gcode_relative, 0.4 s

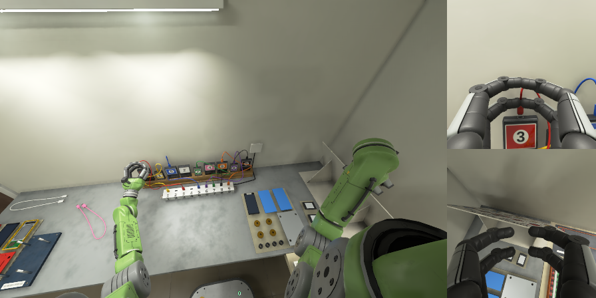R 352 -594 331, 17 -62 -77, -97 -26 0, 20, tips 18 -18 131, 18 18 131, -18 18 131, -18 -18 131. L 688 349 204, 97 -8 23, -8 -100 -3, 0, tips 18 4 131, 18 -4 131, -18 -8 130, -18 6 130. Base. Camera 107 -16 805, 71 -11 -69, -15 -99 0

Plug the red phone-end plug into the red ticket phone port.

T1 G91 G1 X1.9 Y0.4 Z-0.4 A0.0 B0.0 C0.0 S20.5
T2 G91 G1 X2.2 Y-0.7 Z16.8
